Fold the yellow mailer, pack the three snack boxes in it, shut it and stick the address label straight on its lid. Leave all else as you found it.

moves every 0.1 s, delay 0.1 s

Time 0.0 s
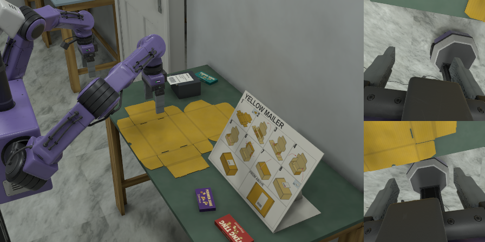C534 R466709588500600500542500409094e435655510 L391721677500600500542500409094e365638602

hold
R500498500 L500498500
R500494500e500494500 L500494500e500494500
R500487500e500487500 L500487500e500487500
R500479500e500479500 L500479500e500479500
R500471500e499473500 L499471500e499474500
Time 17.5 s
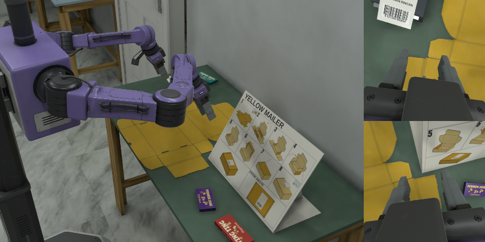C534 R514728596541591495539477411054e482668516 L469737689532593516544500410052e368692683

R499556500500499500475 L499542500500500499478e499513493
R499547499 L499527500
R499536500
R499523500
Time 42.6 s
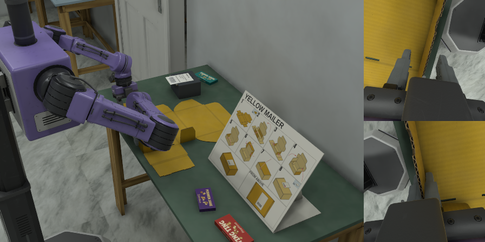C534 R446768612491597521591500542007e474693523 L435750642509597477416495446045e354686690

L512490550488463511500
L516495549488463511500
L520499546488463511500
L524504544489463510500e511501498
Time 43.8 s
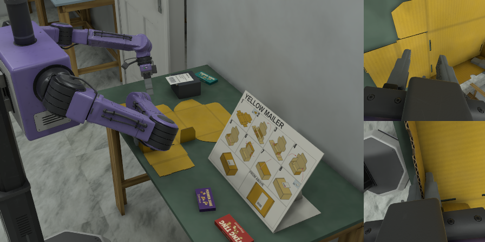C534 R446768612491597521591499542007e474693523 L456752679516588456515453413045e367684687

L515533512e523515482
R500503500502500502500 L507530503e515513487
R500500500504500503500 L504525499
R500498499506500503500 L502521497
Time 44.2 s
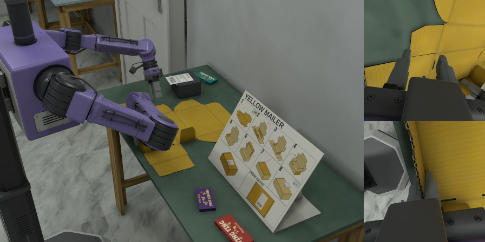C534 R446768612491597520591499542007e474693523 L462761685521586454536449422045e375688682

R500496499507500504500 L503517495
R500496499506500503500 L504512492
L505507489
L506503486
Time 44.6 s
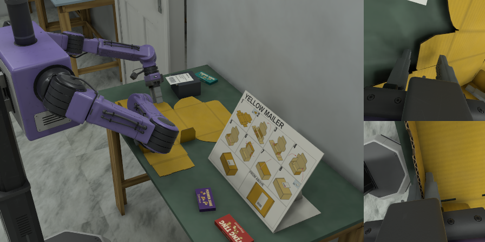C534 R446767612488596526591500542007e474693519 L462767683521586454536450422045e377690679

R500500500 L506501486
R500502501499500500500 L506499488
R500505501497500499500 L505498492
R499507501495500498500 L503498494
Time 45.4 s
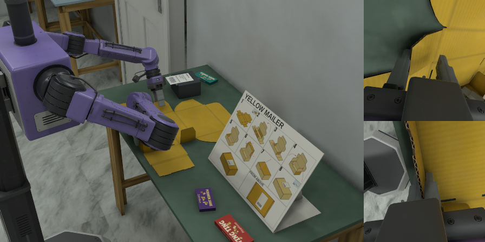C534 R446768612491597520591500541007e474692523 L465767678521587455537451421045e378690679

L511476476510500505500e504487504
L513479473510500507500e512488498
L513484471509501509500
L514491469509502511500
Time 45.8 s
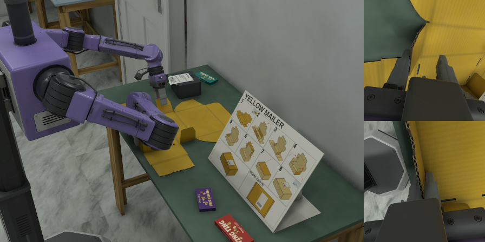C534 R446768612491597520591499542007e474692523 L468759670515593466539463416045e381685680

L513499469510502512500
L513507468509502512500
L511513469509502511500
L510519472508501510500
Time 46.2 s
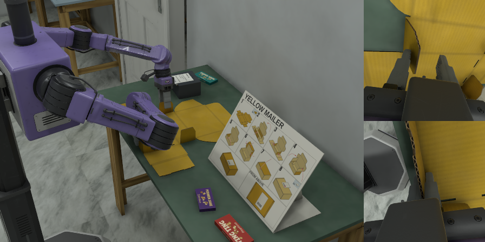C534 R446768612491597520591499542007e474692523 L472758662505596474541474412045e388683675

L508523476507501508500
L507523481506500505500
L506521485504500503500
L504514491503500501500
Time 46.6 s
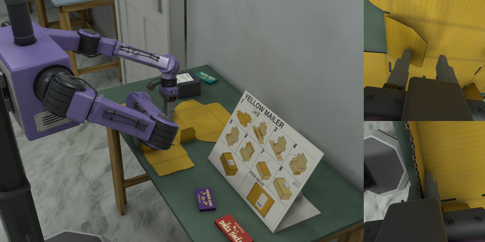C534 R446768612491598520591499542007e474692523 L474764654495598481542485410045e397684665

L502506497502500500500
L499491510504500497500e491497515
L494478522507500496500e482489529
L487473535508500499500e481486532
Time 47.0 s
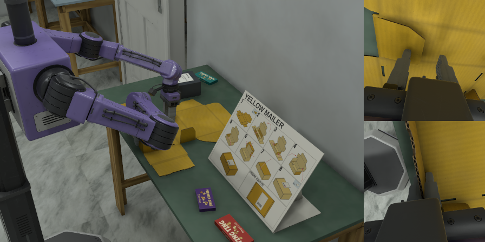C534 R446768612491598520591499542007e474692523 L475767652495599485542488410045e399685662

L481477541507500505500e488486522
L478487540503500512500e499491506
L479493534500500516500e509496492
L485497523499500513500
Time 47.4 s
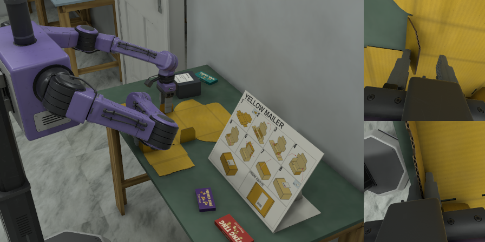C534 R446768612491598520591499542007e474692523 L470759664491599492542497409045e395681670

hold
hold
hold
L500501501500500501500
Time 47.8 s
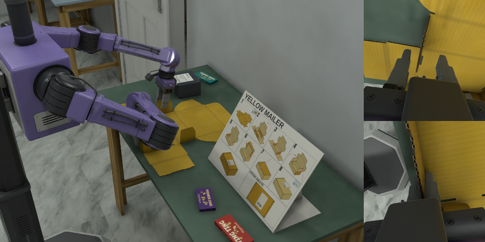C534 R446768612491598520591500542007e474692523 L467759668482598491542500409045e397680668

hold
hold
hold
R500507500 L500500500500500500460
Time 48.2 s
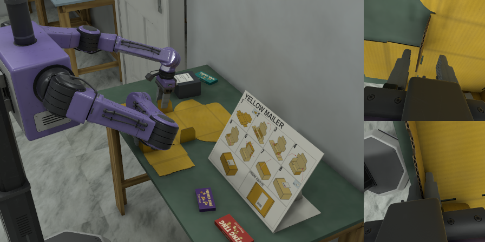C534 R446768612491598520591499542007e474692523 L467759669481598491542500409045e397681667

R499508500 L500500500500500500460
R499509500 L500500500500500500461
hold
L501501500
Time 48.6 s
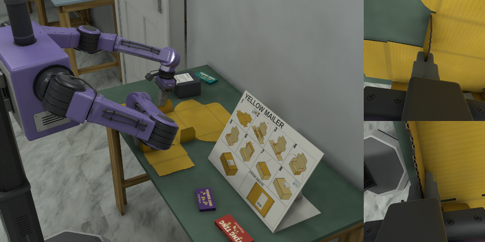C534 R446768612491597520591499542007e474692523 L466759669481598492542500409002e397680667

L501501500500500499500
L498500499503500493500
L494499497506500486500
L488498495508500481500
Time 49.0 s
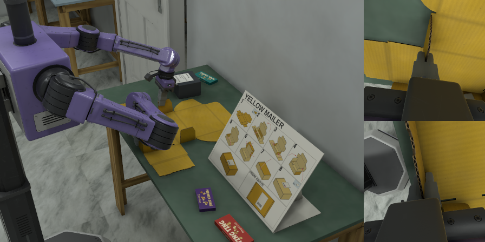C534 R446768612491597521591499542007e474692523 L466759668486599495542501409002e394680672

L483497492508500481500e452493542
L476498489505500486500
R500509500 L472501485502500493500
L468505482498501499500
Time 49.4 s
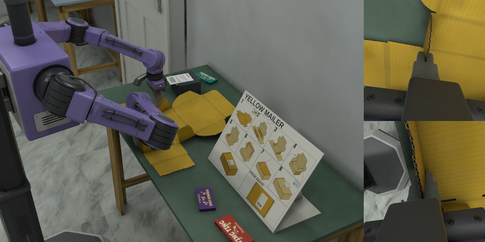C534 R445768612490597521590500544007e475692523 L461758667504600504544502410002e383678682

L466511478496503503500
L466517476495504504500e483507507
L468521476496505503500e483510505
L473526479499506497500e480513505
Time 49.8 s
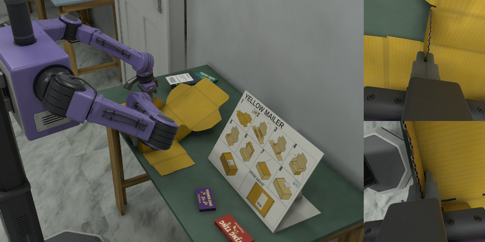C534 R444768611489597520589501546008e475692523 L452759664509599507547502412003e373677687

L479530483503506491500e477515505
L484533486505505486500e475516505
L488534489505505485500e476519503
L491535491505505486500
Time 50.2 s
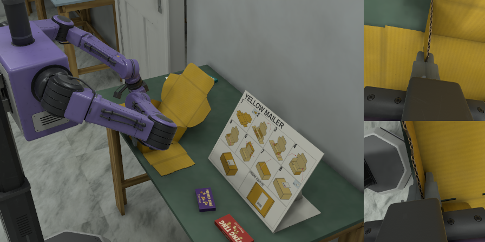C534 R444768611490597520589500546007e474692523 L448761661525596515546502411003e367678689

L494535492504505489500
L496534494501505495500
L498532495
L498527496
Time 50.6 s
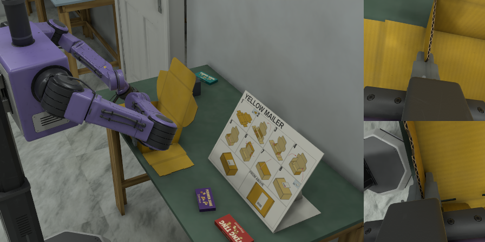C534 R444768611490597520590500544007e474692523 L446766660543588522545501411003e360683690

hold
hold
hold
hold
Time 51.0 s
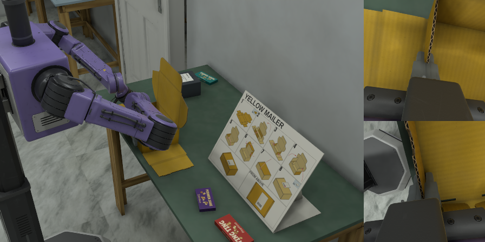C534 R445768612491597521591500542007e474693523 L446769659542589520543500410003e360684690

hold
hold
R504504501500500500540
R504501501500500500540
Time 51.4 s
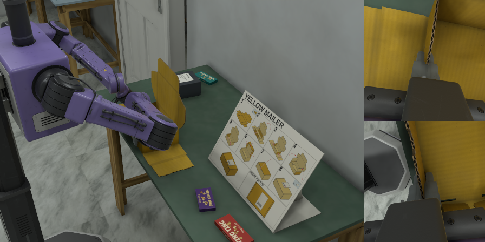C534 R445768612491597521591500542010e474693523 L446769659541589520543500410002e360685689

R502496502500500500530e499501498
R501492500500500500500e500499497
R500478496e504492493
R502461493500501500500e509482488
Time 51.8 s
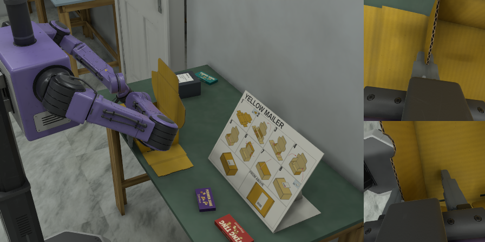C534 R445767612491597520591500542055e474693523 L446770659541589519542500409002e360684689

R503450490502506500500e511477483
R504451489503513499500e510477479
R505463489505522499500e506484478
R506475491507530498500e502491479
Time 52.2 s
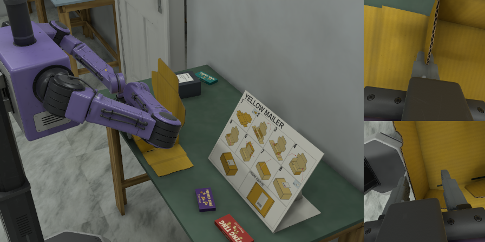C534 R446754609493597523593498536055e477687519 L446770659541589519542500409002e360684689

R507486492508534498500e499498481
R508492493509536497500e497503484
R508495493509537497500e496506487
R508496493509537497500e496507490
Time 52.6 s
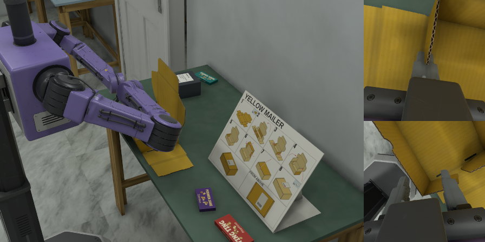C534 R448748606505595531600494502055e477685513 L446770659540589519542500409002e360684689

R508497493509538497500e495510493
R508498493509538497500e495511497
R508499493509538497500e494514499
R509499493510537497500e493515502
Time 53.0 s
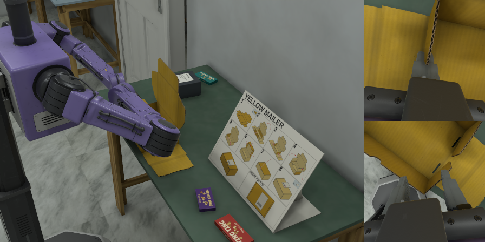C534 R450747603522591535592492463055e476688510 L446770659540589519542500409002e360684689

R509500492510537497500e492516504
R510500492510537497500e491518505
R511502492509538497500e490520508
R512506493509536497500
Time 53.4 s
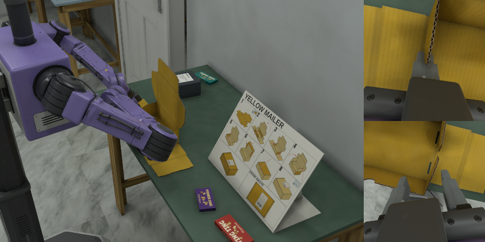C534 R452747601538587532571495430055e474692510 L446770659540589519542500409002e360684689

R518518498507531497500
R524531503505523498500
R527538508503514499500
R526540510
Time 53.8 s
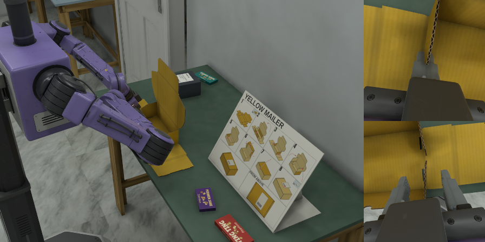C534 R457752600550583525546499411055e471698513 L446770659540589519542500409002e360684689

R525538511e497505505
R525536512
R526530515
R527524517
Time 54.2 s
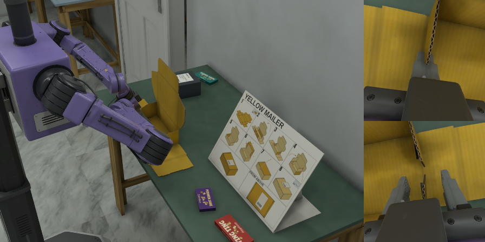C534 R465764603551583523542500409055e470699515 L446770659540589519542500409002e360684689

R525516517
R521511513
R514508508500500500500
R508506505
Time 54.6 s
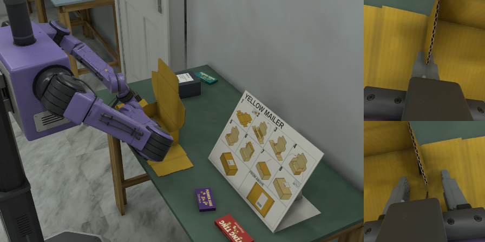C534 R473768608550583523542500409055e471699519 L446770659540589519542500409002e360684689

hold
hold
hold
R500503500500500499460
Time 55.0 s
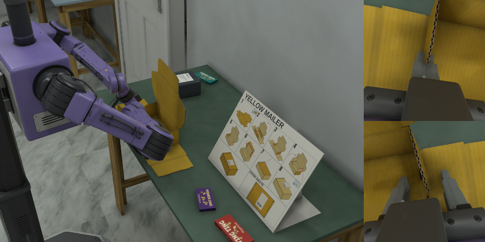C534 R474769608550583523542500409055e471699519 L446770659540589519542500409002e360684689

R500503500500500499460
R500503500500500499460
R500503500500500499478
hold
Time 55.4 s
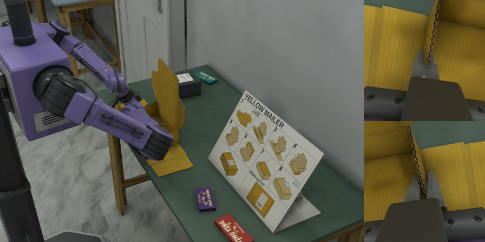C534 R474769608550583523542500409008e471699519 L446770659540589519542500409002e360684689

hold
R501503499501500500500
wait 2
R501505499 L500502501499500503516
R501506499 L500497501
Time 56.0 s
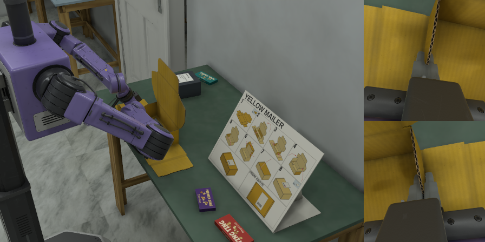C534 R473769609551583523542499409007e471699520 L446770659540589519542500409002e360684689

L501495499
L501494500499500502500
L498491499497500506500
L494487499494500511500
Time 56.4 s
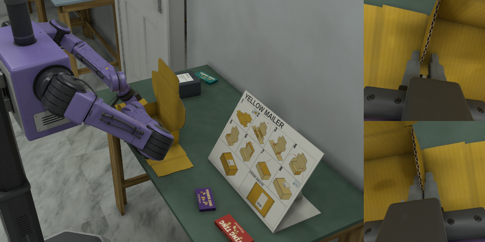C534 R473769609550583524542500409006e471699519 L446768659538591518542500409018e361683690

L491485498491500516500e505487503
L489486497490501518500
L489491498488501518500
L489495498487501517500
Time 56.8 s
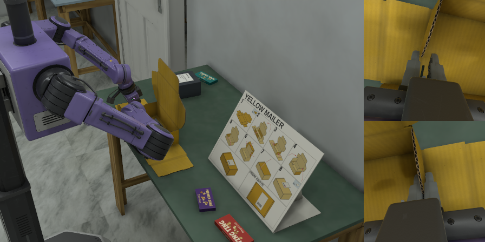C534 R473769609550583523542500409006e471699519 L443764658524596511542499409018e362680691

L489498499487501517500
L489498500487501516500
L493499500490501512500
hold
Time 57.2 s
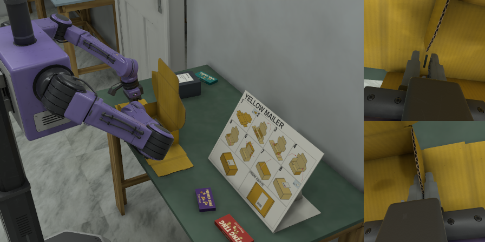C534 R473769609551583523542500409006e471699520 L439763658507600497542495409018e364677691

L499500500
hold
hold
hold
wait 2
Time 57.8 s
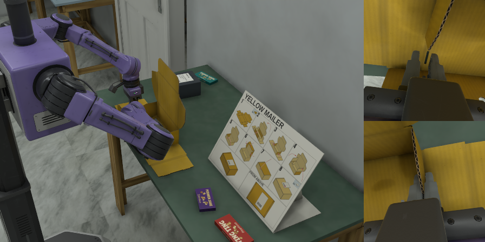C534 R473769609551583523542500409006e471699520 L438763658503600494542493409018e364677691

hold
L502501500
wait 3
L495502508498500499482e488502503
L490502516495500498500e477504505
L484503523493500497500e468503507
L482503525491500496500
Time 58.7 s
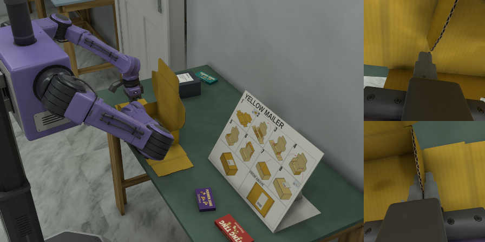C534 R473769609550583523542500409006e471699520 L438763659504600492542491410000e362677691

L481502526491500496500
L482502526491499496500
L482502526491499496500
L480502525491500496500
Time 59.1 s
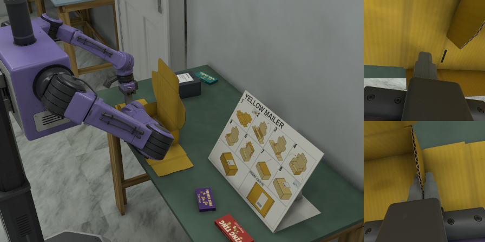C534 R473769609550583523542500409006e471699520 L431764668509598482541480411000e350677694

L473502517
L465501507496500498500
L459501494
L459501484e462492499
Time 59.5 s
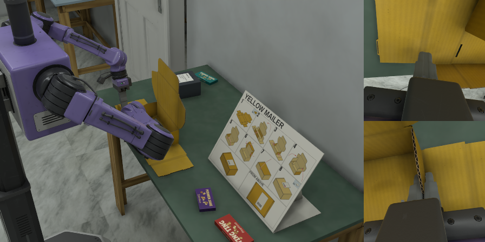C534 R473769609551583523542500409006e471699520 L424764673512596476540473413000e343676694

L467500473e472496498
L479500466e484500498
L496499460e499505499
L509499462e513507500
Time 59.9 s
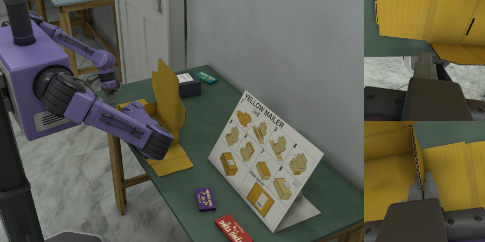C534 R473769609551583523542500409006e471699520 L413764667512596475541473413000e333674694

L520501481
L526503505
L533504519
L539503519
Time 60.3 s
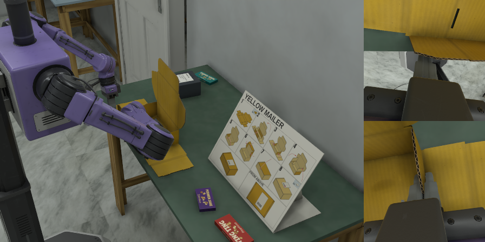C534 R473769609550583523542500409006e471699520 L418764660512596475541473413000e339676694

L543502506
L546501494e541512495
L548501485
L547501481
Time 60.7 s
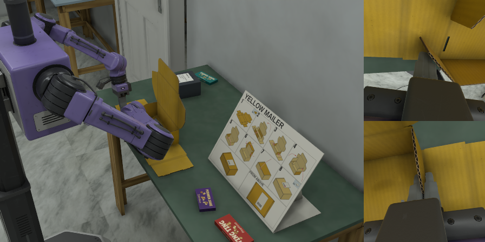C534 R473769609551583523542500409006e471699520 L428765663511596475541472413000e348678694

L541500475
L531500468
L515500463e520506493
L501500461e509505496
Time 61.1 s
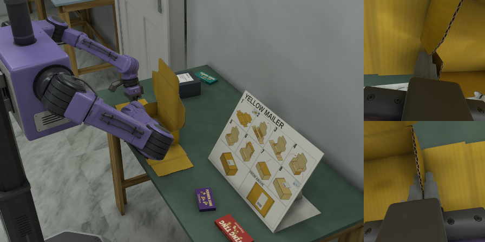C534 R473769609551583523542500409006e471699520 L441765656511596475541473413000e360680691

L491500465e500504499
L488500472
L491500482
L496500494
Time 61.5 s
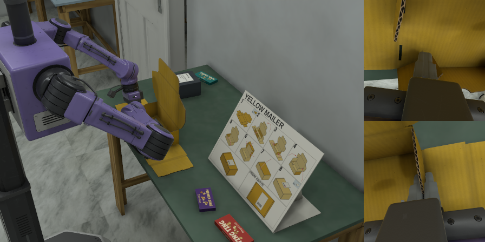C534 R473769609550583523542500409006e471699519 L440765645512596475541473413000e362682690

L507500513
L514501532
L508501545501500501500e494497502
L496500551502500501500e484496505
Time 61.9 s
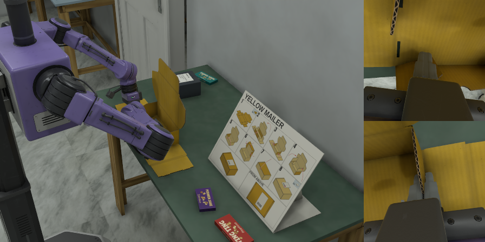C534 R473769609551583523542500409006e471699519 L441765648512596475541473413000e362681690

L484498553501500501500e473493508
L478496554499500500500e467492509
L478494556497500499500e467491508
L480494558495500498500e469493506
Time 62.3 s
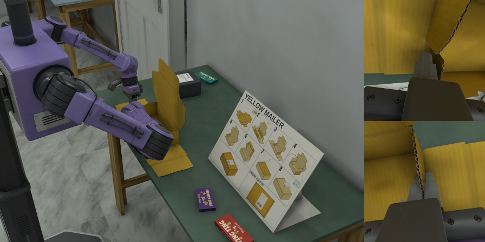C534 R473769609551583523542500409006e471699520 L438764661511596476541474413000e356679692

L482496559494500497500e474495504
L484499559494500497500e479498502
L484503558494500497500
L485504557494500497500
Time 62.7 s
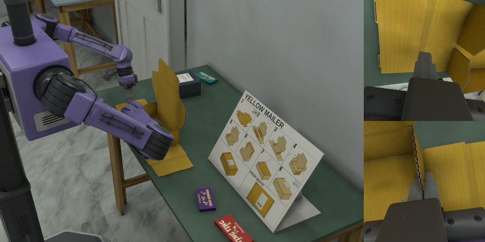C534 R473769609551583523542500409006e471699520 L432763679514595471540468414000e347678694

L486505551494500497500
R500506499501500500500 L488505543495500497500
R501506499504500502500 L493509529
R501506498508500503500 L496514516498500499500
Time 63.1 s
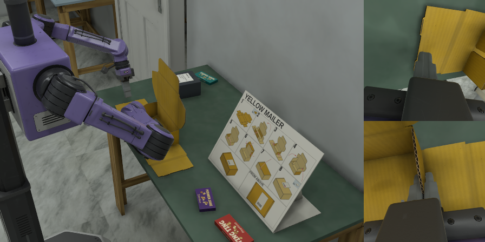C534 R473769609551583523542500409006e471699519 L427764695517592465539461417000e345678694

R501506498512500505500 L500518505
R501505498513500506500 L502520499
L504515493
L506509489500500500500
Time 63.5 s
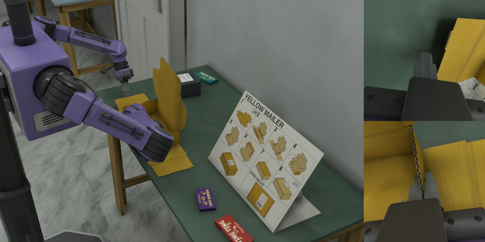C534 R474769608547582532541512410007e472697514 L426769698517591463538459417000e347681693

R500506499503499501500 L508503485499500500500e502505498
R500506499501499500500e497504497 L509499483498500499500
R500506500497499498500 L510487483494500497500
R500506500493500496500 L509475483490499495500
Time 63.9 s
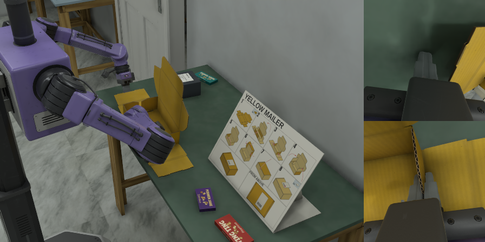C534 R474769608545582535541515410006e471697513 L428770694518591462538458418000e348682692

R500506500489500495500 L511464483489499493500
R500507501488500494500 L511461482490498492500
L514461478491497490500
R500506500 L515464477491496489500
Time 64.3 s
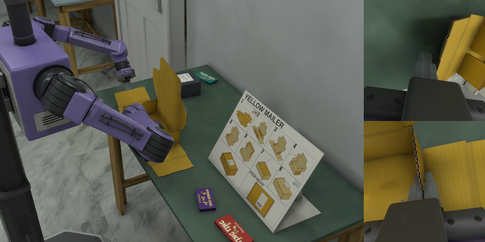C534 R474769608548583528542506409006e471698517 L431762689523586454536449422000e345680693

R500506499497500498500 L512473482493496491500
hold
L504493495
L503498498498500499500
